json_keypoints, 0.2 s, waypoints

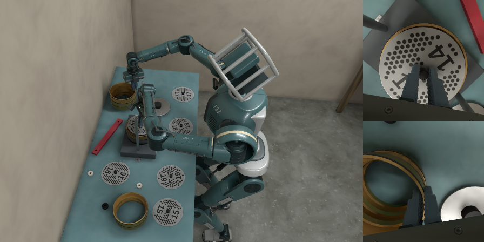R 560 -379 90, 0 0 -100, -87 -50 0, 5. L 476 -76 132, 18 11 -98, 50 -87 0, 14. Base. Camera 265 1007 1353, 0 -67 -74, -100 -6 5
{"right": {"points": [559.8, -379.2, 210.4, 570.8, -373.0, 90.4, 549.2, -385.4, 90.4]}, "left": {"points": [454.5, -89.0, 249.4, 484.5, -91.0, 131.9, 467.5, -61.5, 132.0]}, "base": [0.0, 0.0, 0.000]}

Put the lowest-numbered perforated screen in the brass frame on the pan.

{"right": {"points": [559.7, -379.2, 210.5, 568.7, -374.1, 90.5, 551.2, -384.2, 90.4]}, "left": {"points": [455.5, -90.1, 233.4, 481.9, -86.0, 116.0, 472.0, -68.7, 116.0]}, "base": [0.1, 0.1, 0.000]}
